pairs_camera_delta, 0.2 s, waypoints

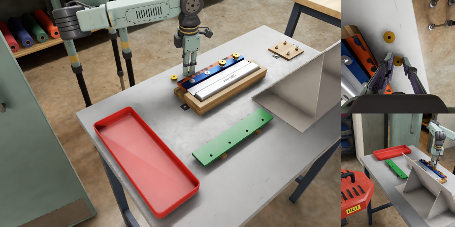R 61 -168 949, 1 69 73, -30 -69 66, 24. Base. Camera 603, -1 -69 -73

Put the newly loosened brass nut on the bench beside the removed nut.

position x=+0 y=+4 z=+4 rotation rx=+0.0 ry=+0.7 rz=+0.6 grip=-9 | base forward=+0 left=+0 turn_left=+0.0
